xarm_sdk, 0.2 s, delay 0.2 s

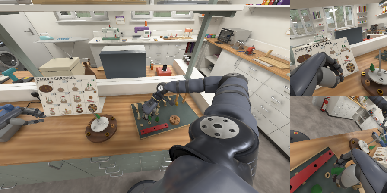R 384 -331 81, 0 0 -100, 12 99 0, 16, tips 15 29 124, 24 59 125, 6 61 125, -10 42 58, -22 41 52. L 685 152 212, -9 -62 -78, -69 60 -40, 5, tips 15 -37 125, 21 -57 126, 4 -57 126, -12 -57 122, -28 -60 109. Base. Head -41 43. Camera 112 -55 638, 55 -48 -68, -66 -75 0
right.set_servo_cartesian([384.0, -331.3, 81.1, -179.9, -0.2, 173.3])
right.set_gripper_position(145)
right.move_thumb(14.9, 28.9, 124.1)
right.move_index(23.8, 59.5, 125.2)
right.move_middle(6.4, 61.1, 124.9)
right.move_ring(-9.7, 41.9, 58.0)
right.move_little(-21.6, 41.1, 52.5)
left.set_servo_cartesian([684.8, 152.2, 211.7, -152.6, -29.0, -145.4])
left.set_gripper_position(42)
left.move_thumb(15.0, -37.1, 124.5)
left.move_index(21.0, -56.6, 125.5)
left.move_middle(4.1, -57.0, 125.6)
left.move_ring(-12.5, -57.5, 121.9)
left.move_little(-27.8, -59.8, 109.3)
base.move(0.0, 0.0, 0.0)
head.move(-41.4, 43.0)

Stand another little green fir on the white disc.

right.set_servo_cartesian([405.7, -301.1, 89.5, -179.9, -0.3, 159.8])
right.set_gripper_position(14)
right.move_thumb(15.9, 36.3, 122.2)
right.move_index(23.4, 55.7, 124.2)
right.move_middle(6.3, 56.1, 123.0)
right.move_ring(-10.7, 42.8, 57.1)
right.move_little(-21.5, 41.5, 51.7)
left.set_servo_cartesian([684.8, 152.5, 211.6, -152.6, -29.0, -145.4])
left.set_gripper_position(46)
left.move_thumb(14.7, -36.3, 125.1)
left.move_index(21.0, -56.8, 125.6)
left.move_middle(4.1, -57.1, 125.6)
left.move_ring(-12.5, -57.4, 121.9)
left.move_little(-27.8, -59.0, 109.3)
head.move(-41.3, 43.0)
